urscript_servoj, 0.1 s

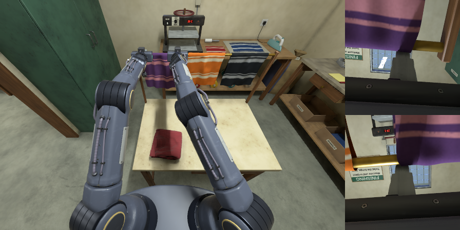R joints -35 73 -55 37 -14 9 47, 859 -28 1241, 99 0 -17, 0 100 0, 0. L joints -21 59 -34 48 -16 -2 25, 859 169 1241, 99 0 -17, 0 100 0, 0. Torso joints 591. Base. Head 0 50. Camera 51 1 1600, 64 0 -77, 0 -100 0
servoj([-0.6042, 1.2762, -0.9684, 0.6384, -0.2416, 0.1626, 0.8196]) # right
rq_move(255) # right
servoj([-0.3629, 1.0245, -0.6003, 0.8451, -0.2814, -0.0392, 0.4343]) # left
rq_move(255) # left
set_torso([0.591])
set_base([0.000, 0.000, 0.0000])
set_head([0.0003, 0.8716])

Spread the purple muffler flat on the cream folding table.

servoj([-0.6120, 1.2476, -0.9467, 0.6482, -0.2479, 0.1752, 0.7946]) # right
rq_move(211) # right
servoj([-0.3636, 0.9960, -0.5728, 0.8476, -0.2972, -0.0072, 0.4206]) # left
rq_move(211) # left
set_base([0.000, 0.000, -0.0001])
set_head([0.0016, 0.8714])
